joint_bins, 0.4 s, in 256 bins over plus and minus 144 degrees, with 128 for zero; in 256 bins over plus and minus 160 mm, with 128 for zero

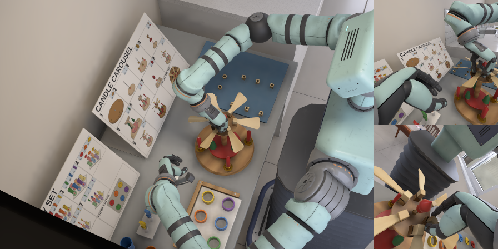R joints 72 20 -66 76 145 -113 -57, 372 23 1021, 1 1 -100, -95 32 0, 10, tips 13 24 104, 13 54 105, 6 38 53. L joints 35 68 -36 106 125 -60 21, 424 198 1068, -34 -51 -79, -84 55 1, 16, tips 13 -25 105, 18 -54 105, 3 -53 105. Torso joints 365. Base. Camera 105 699 2453, 23 -41 -89, -93 -35 -8

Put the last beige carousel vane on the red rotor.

130 129 128 130 130 127 130 32 128 127 128 128 128 128 128 127 133 128 128 128 128 128 128 128 52 128 128 128 128 128 128 128 128 128 128 128 128 128
